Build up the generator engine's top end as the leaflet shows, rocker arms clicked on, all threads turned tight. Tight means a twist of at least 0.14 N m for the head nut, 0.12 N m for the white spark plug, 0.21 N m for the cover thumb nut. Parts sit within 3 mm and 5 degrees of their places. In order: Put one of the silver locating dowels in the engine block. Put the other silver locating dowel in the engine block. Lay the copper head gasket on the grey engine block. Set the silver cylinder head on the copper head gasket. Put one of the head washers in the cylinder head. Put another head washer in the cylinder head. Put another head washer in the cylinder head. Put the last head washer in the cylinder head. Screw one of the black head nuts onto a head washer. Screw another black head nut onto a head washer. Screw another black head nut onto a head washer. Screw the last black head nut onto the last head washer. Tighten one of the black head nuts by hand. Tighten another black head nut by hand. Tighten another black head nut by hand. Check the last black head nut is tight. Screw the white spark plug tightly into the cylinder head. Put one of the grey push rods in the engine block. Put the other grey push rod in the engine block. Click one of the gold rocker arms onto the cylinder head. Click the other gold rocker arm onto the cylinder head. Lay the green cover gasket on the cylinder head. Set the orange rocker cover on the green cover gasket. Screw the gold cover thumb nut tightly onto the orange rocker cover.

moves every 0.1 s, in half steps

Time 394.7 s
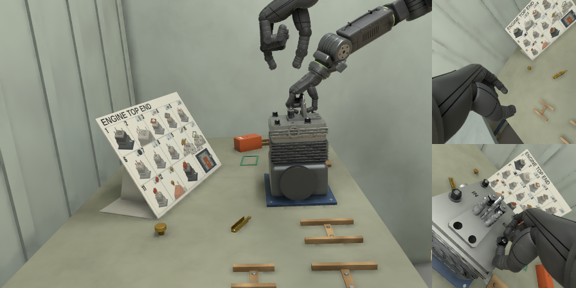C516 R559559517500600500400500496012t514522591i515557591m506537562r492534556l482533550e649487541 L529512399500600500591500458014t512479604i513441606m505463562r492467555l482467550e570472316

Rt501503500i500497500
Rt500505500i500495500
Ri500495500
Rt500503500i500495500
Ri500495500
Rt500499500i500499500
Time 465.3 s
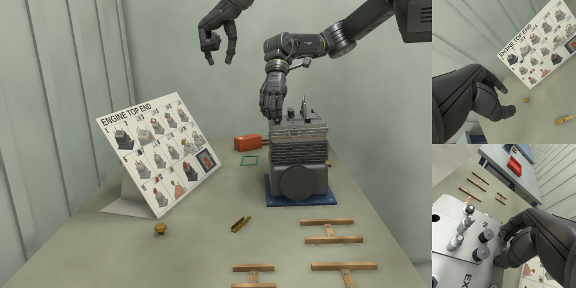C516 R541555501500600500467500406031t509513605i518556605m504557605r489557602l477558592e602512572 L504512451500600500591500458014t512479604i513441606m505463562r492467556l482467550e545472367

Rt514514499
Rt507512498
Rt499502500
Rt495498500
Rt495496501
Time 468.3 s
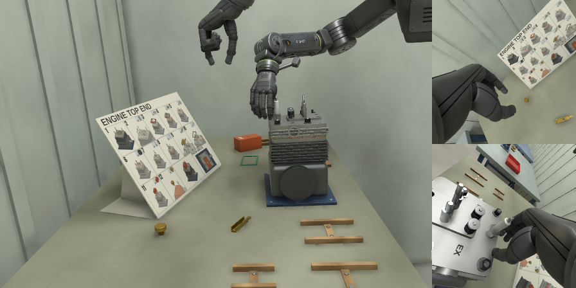C516 R534556509500600500467500406022t513522604i518558606m503555605r489557602l477558592e602510573 L503512450500600500591500458014t512479604i513441606m505463562r492467556l482467550e545472367

R499498450i500496499m500501500
R533496457i500499500
R553498467i500501500m500501500
R558498479
R554500507
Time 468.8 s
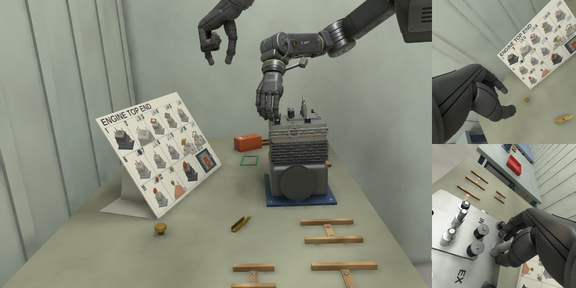C516 R539555502500600500467500406029t503515604i518556605m503557605r489557602l477558592e601511572 L503512450500600500591500458014t512479604i513441606m505463562r492467556l482467550e545472367

R546498536t512507500
R512498545t510509499
R478498542t503504500
R451500536t499500500
R442502536m500493498
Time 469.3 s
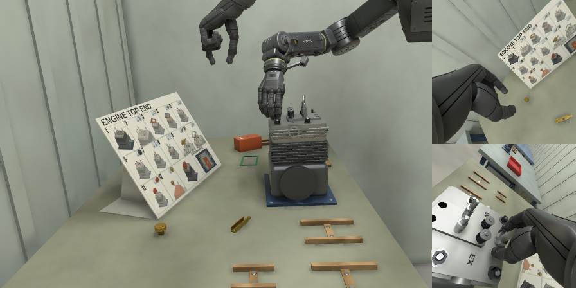C516 R539555508500600500467500406026t514523604i519564606m503559606r489557602l477558592e604510575 L504512449500600500591500458014t512479604i513441606m505463562r492467556l482467550e545472367

R454502531t498499500i499495499m500493498
R473500522i498490499m500498500
Ri500496499
Ri500499500m500501501
Ri500501500
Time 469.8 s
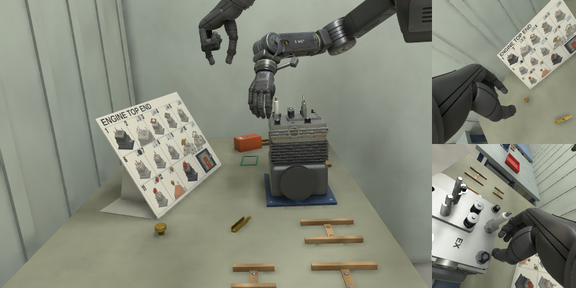C516 R534555512500600500467500406021t513522604i518556605m503556605r489557602l477558592e602510574 L504512450500600500591500458014t512479604i513441606m505463562r492467556l482467550e545472367

hold
hold
hold
hold
hold
hold
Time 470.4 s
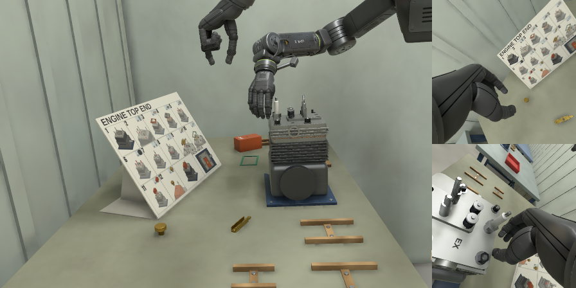C516 R534555511500600500467500406021t513522604i517556605m503556606r489557602l477558592e602510574 L504512450500600500591500458014t512479604i513441606m505463562r492467555l482467550e545472367

R497500487t500496500i500504500m500504500r500504500l500504500e487496494
R496500476500498500500
R506498471500488500500
R522498473500476500500
R535498479500466500500
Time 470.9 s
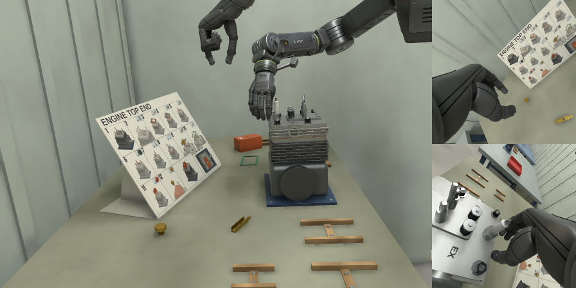C516 R534555507500600500471500404029t513519604i517560605m503560606r489561602l477562592e599509572 L504512450500600500591500458014t512479604i513441606m505463562r492467556l482467550e545473367

R540498482500464500500
R532498488500472500500
hold
hold
hold
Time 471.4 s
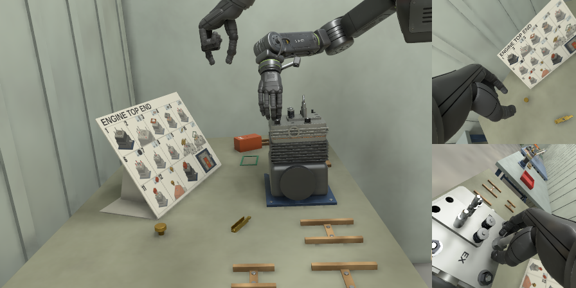C516 R539555505500600500488500401029t513518604i517560605m503560606r489561602l477562592e599509572 L504512450500600500591500458014t512479604i513441606m505463562r492467555l482467550e545473367

hold
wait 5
Rt500506500i500495500m500494500r500495500l500495500
hold
Ri500495500m500494500r500494500l500495500
Rt500504500i500495500m500494500r500494500l500495500
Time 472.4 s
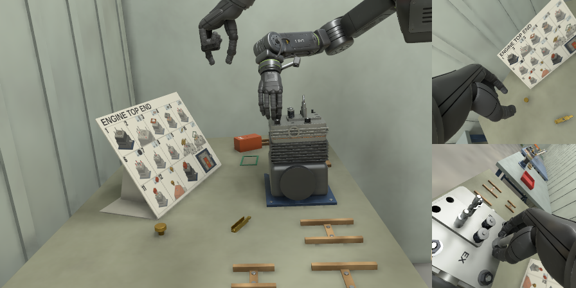C516 R539555505500600500488500401019t513523605i517556605m503554606r489555602l477557592e599509572 L504512450500600500591500458014t512479604i513441606m505463562r492467556l482467550e545473367

Rt500499500i500495500m500494500r500494500l500495500
Rt500501499i500499499m500499499r500494500l500494500
Rt501511497i500495498m500498498
Rt502522492i500491496m500496497l500497500
R504498501t503527490i500487496m500493497
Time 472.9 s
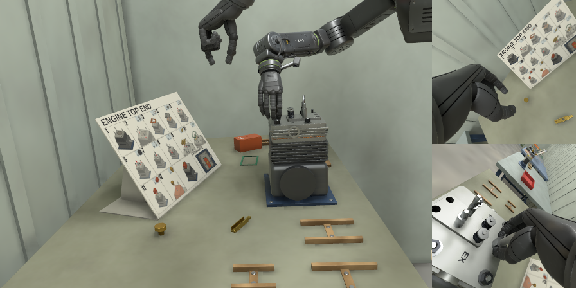C516 R539555505500600500488500401016t513525604i518554605m503553605r489548602l477550592e599509572 L504512450500600500591500458014t512479604i513441606m505463562r492467556l482467550e545473367

Rt502525490
Ri499486496m501492497
Ri498486495
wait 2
R502498499500514500500
R502498499500528500500
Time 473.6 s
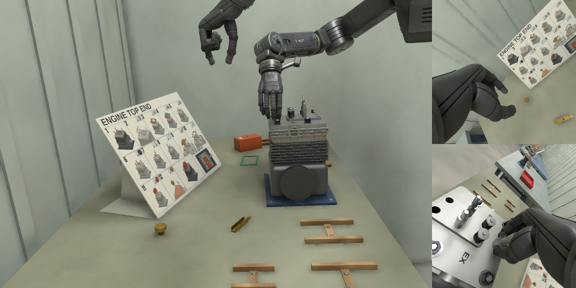C516 R539555505500600500485500401015t513526604i517554605m503553605r489548602l477550592e599509572 L504512450500600500591500458014t512479604i513441606m505463562r492467556l482467550e545473367

R502498499500540500500
R502498499499544502500
R502498499499546502500
R502498499500546500500
R501498498500546500500t507524490
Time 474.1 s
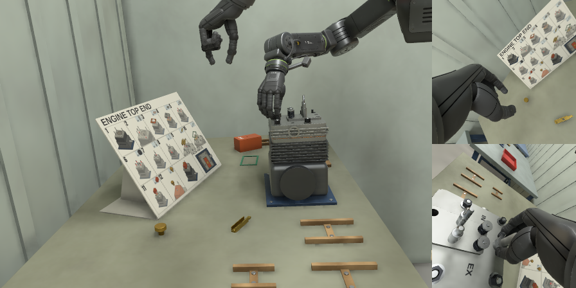C516 R539555505500600500456500410014t509526604i517553605m503553605r489548602l477550592e604510574 L504512450500600500591500458014t512479604i513441606m505463562r492467556l482467550e545473367

R501498496500546500500
R502496494499544502500e534560474
R501496496499542502500e550604439
R501498498500532500500t510524490e547600436
R502498501500520500500
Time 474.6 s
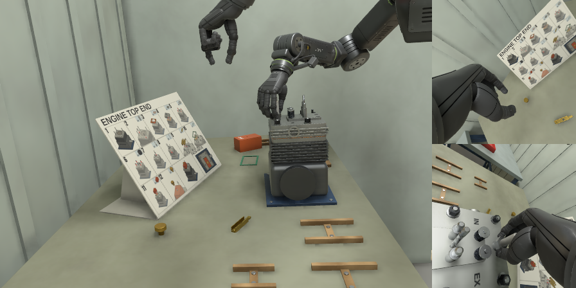C516 R539555505500600500434500425013t507526604i517551604m504551605r489548602l477550592e611522569 L504512451500600500591500458014t512479604i513441606m505463562r492467556l482467550e545472367

R502498501500510500500t512525490i500490496
hold
Rt513525490i499489496
hold
Rt510519493i499491497m500495498
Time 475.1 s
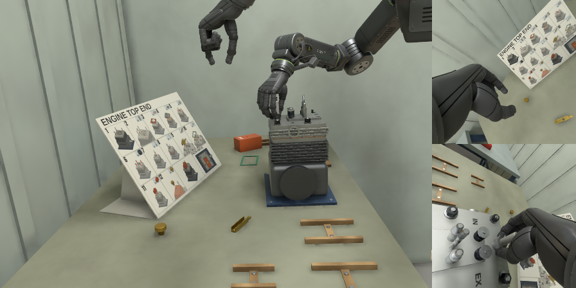C516 R539555505500600499432500427013t509526604i518552605m504551605r489548602l477550592e613526566 L504512450500600500591500458014t512479604i513441606m505463562r492467556l482467550e545472367

Rt503506498i500497499m500498499
Rt499499500i501500500m500501500r500501500l500501500
Rt500499500i500501500r500502500l500502500
Rt500499500i500502500m500502500r500503500l500503500
Rt501499500i500503500m500503500r500503500l500503500
Rt502495500i500506500m500507500r500507500l500507500
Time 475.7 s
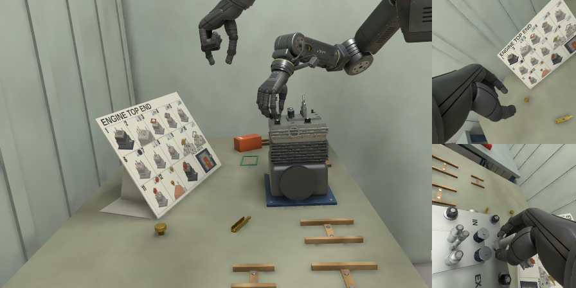C516 R539555505500600500432500427018t507523604i519554605m503553605r489551602l477553592e613526566 L504512450500600500591500458014t512479604i513441606m505463562r492467556l482467550e545472367

Rt504493500i499506500m500507500r500510500l500509500
Rt504495500l500509500
Rl500505500
Rt502500500
hold
hold
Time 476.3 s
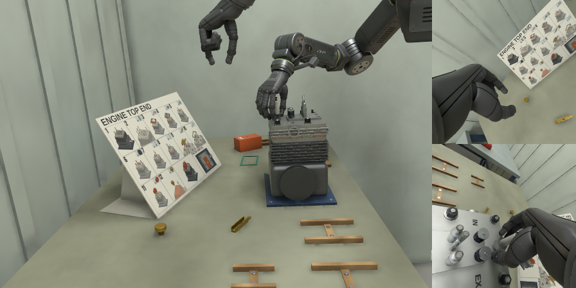C516 R539555505500600500432500427030t512517604i518560605m503560605r489561602l477562592e612526566 L504512450500600500591500458014t512479604i513441606m505463562r492467556l482467550e545472367

R504498499500492500500
R504496499500480500500
R504496501500466500500
R502496501500454500500
R502498501500442500500
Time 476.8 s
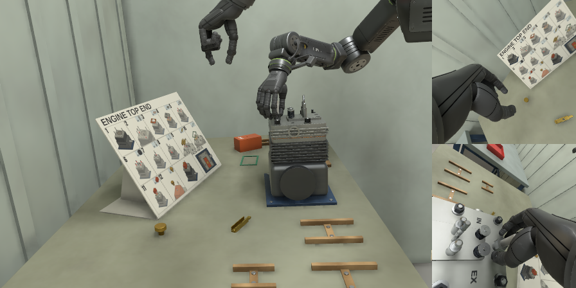C516 R539555505500600500447500415030t512517604i518560605m503560605r489561602l477562592e611524567 L504512450500600500591500458014t512479604i513441606m505463562r492467556l482467550e545472367

R502498501500432500500e455458512
R504498501499426502500e445438520
R503498503500424500500e438424522
R503498505498424499500e434420515
R501496502498424499500e431422504
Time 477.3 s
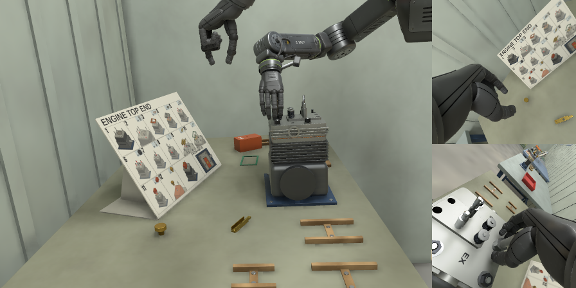C516 R540555505500600500495500400030t512517604i518560605m503560605r489561602l477562592e600513570 L504512450500600500591500458014t512479604i513441606m505463562r492467556l482467550e545472367

R501496502498424499500e429424493
R501496502500426500500e430426483
R501498502500430500500e434432475
R501498502500438500500e443438474
R501498502500448500500e455450475
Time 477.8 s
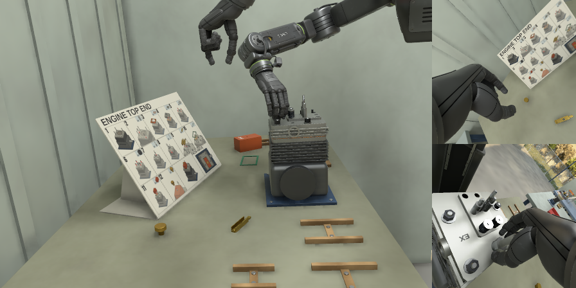C516 R539555505500600500543500409030t512517604i518560605m503560605r489561602l477562592e587499567 L504512450500600500591500458014t512479604i513441606m505463562r492467556l482467550e545472367

R503498503500460500500e465460478
R503498503
R503498503500488500500
hold
hold
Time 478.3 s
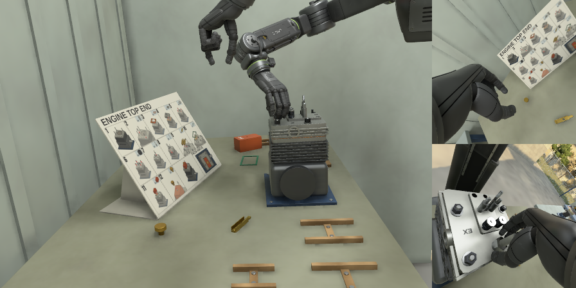C516 R539555505500600500555500416030t512517604i518560605m503560605r489561602l477562592e583494564 L504512450500600500591500458014t512479604i513441606m505463562r492467556l482467550e545472367

hold
Rt500502500i500499500m500498500r500497500l500497500 Li499500500
Rt500504500i500497500m500495500r500494500l500495500
hold
Ri500497500m500495500r500494500l500495500
Rt500503500i500497500m500495500r500494500l500495500
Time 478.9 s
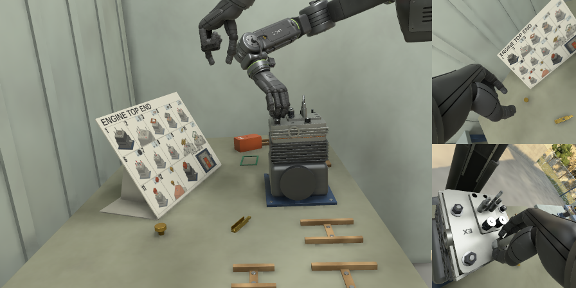C516 R539555505500600500555500416022t512521604i518557605m503555605r489554602l477556592e583494564 L504512450500600500591500458014t512479604i512441606m505463562r492467556l482467550e545472367

Ri500497500m500495500r500494500l500494500
Rt500503501i500497501m499500500r500494500l500494500
Rt500503501i500497501m500501500r500494500l500494500
Rt500498500i500496500r500494500l500494500
Rt500501500i500497500m501499500r500497500
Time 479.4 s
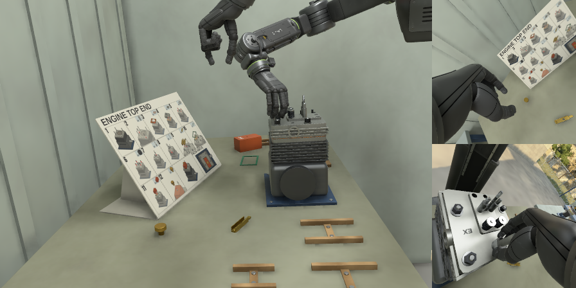C516 R539555505500600500555500416019t512522605i518554606m503554606r489545603l476547592e583494564 L504512450500600500591500458014t512479604i512441606m505463562r492467556l482467550e545472367

Rt501512497i500494498m500496499r500502499l501501500
Rt502522493i499489496m500493498
Rt503528489i499485494m500492497
Rt503526489
Ri499484494m501492497r500499500l500499500
hold
Rt503525490
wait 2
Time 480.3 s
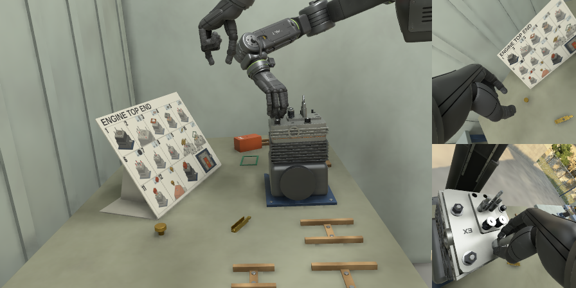C516 R539555505500600500555500416014t512526604i517553605m503552605r489546602l477548592e583494564 L504512450500600500591500458014t512479604i512441606m505463562r492467556l482467550e545472367

R504498499500514500500e504488509
R504498499500528500500
R504498499500538500500
R504498499500544500500
R504498499499544502500
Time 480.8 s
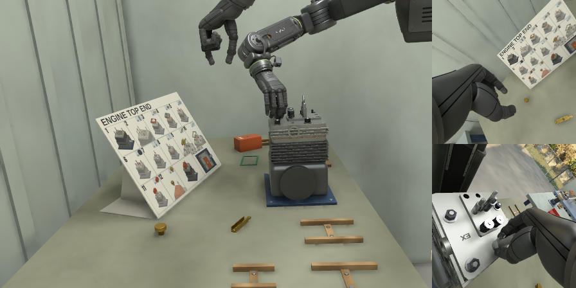C516 R539555505500600500537500407014t509526604i517552605m504552605r489546602l477548592e585492568 L504512450500600500591500458014t512479604i512441606m505463562r492467556l482467550e545472367

R502498499499546502500
R502498499500546500500t508526489
R502498499500546500500
R502498499500546500500
R501498496499544502500t512526490m500491496
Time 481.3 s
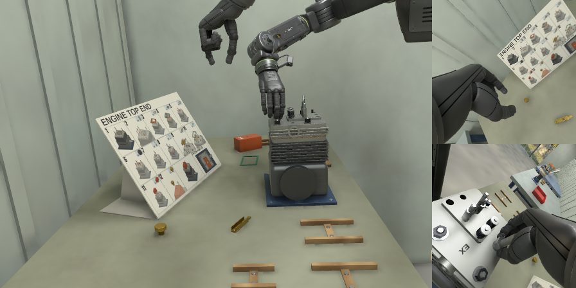C516 R540555505500600500506500400013t506526604i518551605m504553606r489546602l477548592e590491573 L504512450500600500591500458014t512479604i512441606m505463562r492467556l482467550e545472367

R501498498498532501500
Rt514526489i499487495
hold
R501498498500504500500
Rt515527489
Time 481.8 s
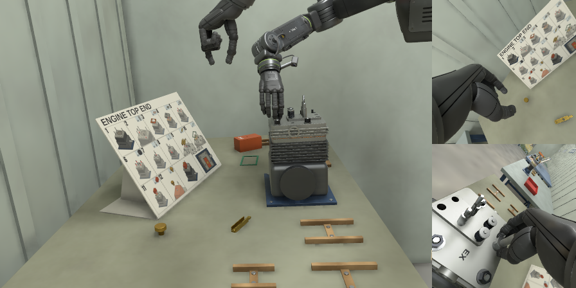C516 R540555505500600499496499400013t506526604i519550605m503552605r489546602l477548592e592491575 L504512450500600500591500458014t512479604i512441606m505463562r492467556l482467550e545472367

hold
Rt516527489
Rt513521493i498490497m500494498
Rt505507498i499497499m500498499
Rt499500500i500501500m500501500r500501500l500501500
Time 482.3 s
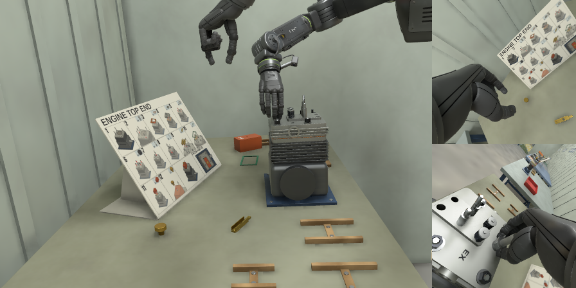C516 R539555505500600499495499400014t506525604i519551605m503552605r489546602l477548592e592490575 L504512450500600500591500458014t512479604i512441606m505463562r492467556l482467550e545472367

Rt500499500r500502500l500502500
Rt500499500i500502500m500502500r500503500l500503500
Rt501499500i500502500m500503500r500503500l500503500
Rt502495500i500506500m500506500r500507500l500507500
Rt505493500i500507500m500507500r500511500l499512500
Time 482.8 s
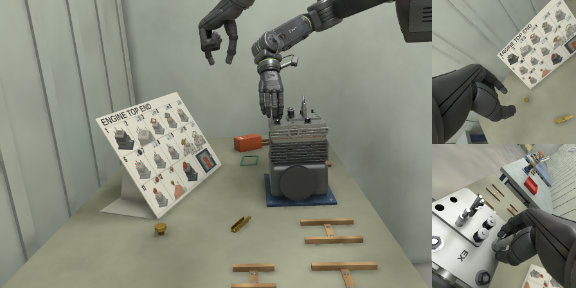C516 R539555505500600499495499400024t507520604i519556605m503557605r489552602l477554592e592490575 L504512450500600500591500458014t512479604i512441606m505463562r492467556l482467550e545472367

Rt506495500i499506500m500505500r500510500l500511500
Rt504498500
Rt502501500
hold
Rr500501500
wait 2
R504482501
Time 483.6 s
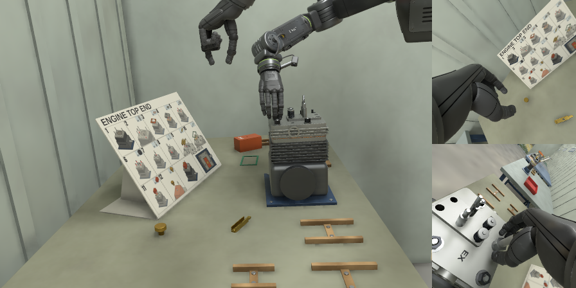C516 R539555505500600499495499400030t512518604i518560605m503561605r489561602l477563592e592490575 L504512450500600500591500458014t512479604i512441606m505463562r492467556l482467550e545472367

R504464501
R504438501
R504422501
R502424501t501500500
R502434501
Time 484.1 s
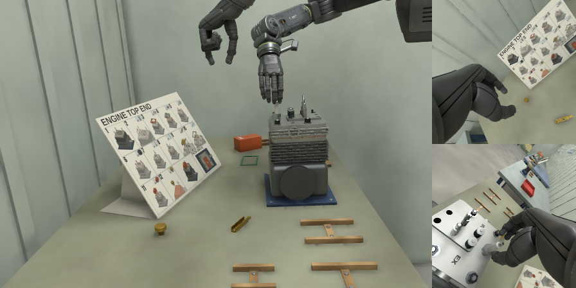C516 R539543505500600499495499400030t512518604i518560605m503561605r489561602l477563592e592485577 L504512450500600500591500458014t512479604i512441606m505463562r492467556l482467550e545472367

R502458501
hold
R504490501
hold
hold
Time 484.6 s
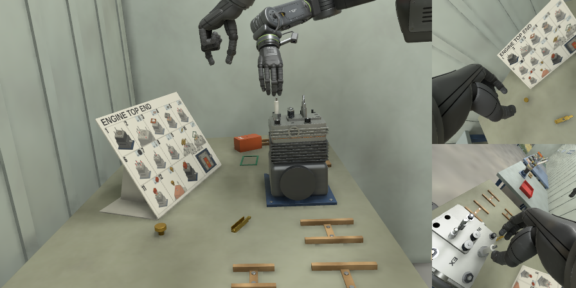C516 R540539505500600499495499400030t513518604i518560605m503561605r489561602l477563592e592482578 L504512450500600500591500458014t512479604i512441606m505463562r492467556l482467550e545472367

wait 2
Rt500497501i500504501m500496498r500499500
Rt500489502i498514502m501486489r501490496l501495499
Rt500479501i496523500m501479475r501478482l504479491
Rt500476498i495523497m501481463r502475465l506470475
Rt500482497m501489473r503484462l504477464
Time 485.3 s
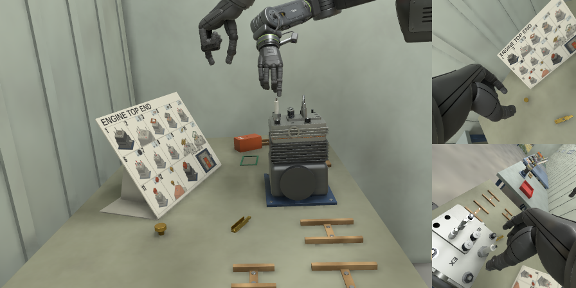C516 R540539505500600499495499400049t513499606i514583606m504539580r490539583l480542582e592482578 L504512450500600500591500458014t512479604i512441606m505463562r492467556l482467550e545472367

Rm501497484r502495474l502491470
Rm501500493r500499491l500500483
Rr500500495l501500495
Rl500500497
R502496501t500502501i500497501
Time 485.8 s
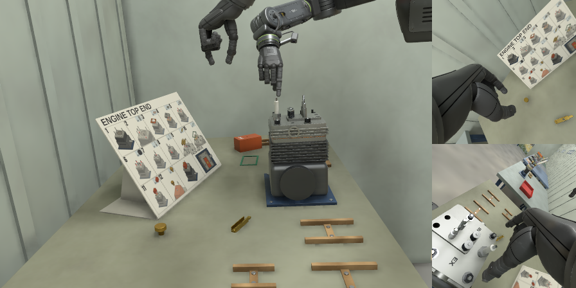C516 R540539505500600499495499400060t512489603i512587604m506537562r492534556l483532551e592482578 L504512450500600500591500458014t512479604i512441606m505463562r492467556l482467550e545472367

R503484503t500508501i500491501
R507472510500502500500t500511501i500488501
R521470531500508500500t500512501i500489500
R534474555500514500500i500491499
R551484587500520500500i500490500
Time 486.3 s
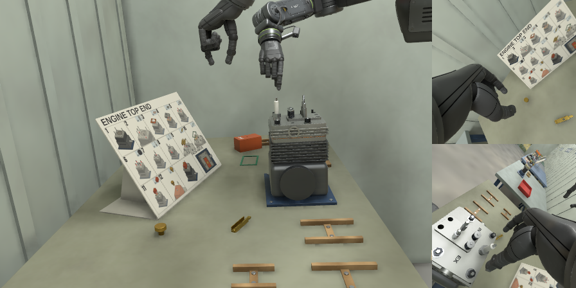C516 R541535509500600499492499400039t513503606i513572605m506537562r492534555l482532550e596480581 L504512450500600500591500458014t512479604i512441606m505463562r492467556l482467550e545472367

R563492611500526500500t500504498i500489500
R573498626500530500500t500507499i500488500
R577500634500534500500t500510500i500489500
R579500634501534498500t500511500i500494500e647482545
R578500636501534498500t500511500i500496500
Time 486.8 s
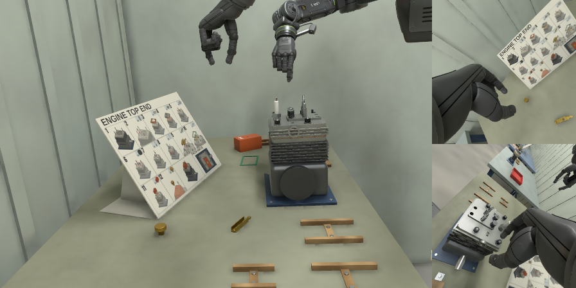C516 R554534533499600499472499404021t513513605i513556606m506537562r492534555l482532550e622478593 L504512450500600500591500458014t512479604i512441606m505463562r492467556l482467550e545472367

R578498636501534498500t500511500
R578502636501534498500t501511498i502486496m500500499r500500499l500500499
R577514634501534498500t500501500i500499500m499500500r499500500l500501500
R576532629501532498500t500502499i500499499
R569560619501530498500t499499501i499507502m500500501r500500501
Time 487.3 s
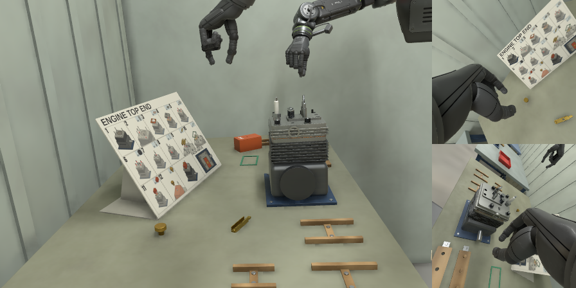C516 R569535560500600499450499413008t513523604i513551605m505537562r491534555l482533550e649476595 L504512450500600500591500458014t512479604i512441606m505463562r492467556l482467550e545473367

R561584608502528499500
R558602599502526499500l500499500
R553608594502524501500i500501500
R551606587502522501500
R545596577502518501500
